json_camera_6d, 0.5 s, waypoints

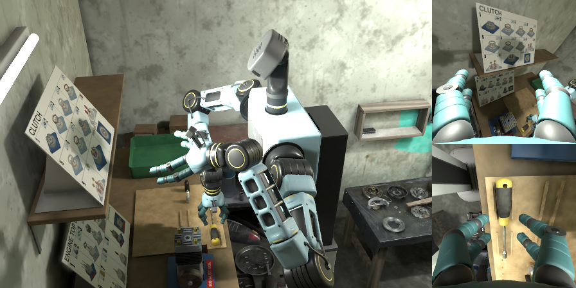R -9 290 1779, 3 84 55, -99 8 -7, 47, tips 19 -32 131, 19 32 131, -19 31 131, -19 -31 131. L -115 33 1165, -81 4 58, 40 -69 60, 112, tips 19 66 131, 19 -66 131, -19 -66 131, -19 66 131. Base. Camera 1305, -3 -83 -55
{"right": {"position": [-0.009, 0.290, 1.779], "rotation": [0.101, 0.542, -0.834, -0.995, 0.077, -0.070], "gripper": 0.047, "thumb": [0.019, -0.032, 0.131], "index": [0.019, 0.032, 0.131], "middle": [-0.019, 0.031, 0.131], "ring": [-0.019, -0.031, 0.131]}, "left": {"position": [-0.115, 0.033, 1.165], "rotation": [-0.425, -0.720, -0.549, 0.400, -0.693, 0.599], "gripper": 0.112, "thumb": [0.019, 0.066, 0.131], "index": [0.019, -0.066, 0.131], "middle": [-0.019, -0.066, 0.131], "ring": [-0.019, 0.066, 0.131]}, "base": [0.000, 0.000, 0.000]}

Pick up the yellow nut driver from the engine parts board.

{"right": {"position": [-0.009, 0.292, 1.781], "rotation": [0.101, 0.541, -0.835, -0.995, 0.077, -0.070], "gripper": 0.048, "thumb": [0.019, -0.032, 0.131], "index": [0.019, 0.032, 0.131], "middle": [-0.019, 0.032, 0.132], "ring": [-0.019, -0.032, 0.131]}, "left": {"position": [-0.115, 0.032, 1.165], "rotation": [-0.424, -0.721, -0.548, 0.401, -0.692, 0.600], "gripper": 0.112, "thumb": [0.019, 0.066, 0.131], "index": [0.019, -0.066, 0.131], "middle": [-0.019, -0.066, 0.131], "ring": [-0.019, 0.066, 0.131]}, "base": [0.001, 0.000, 0.000]}
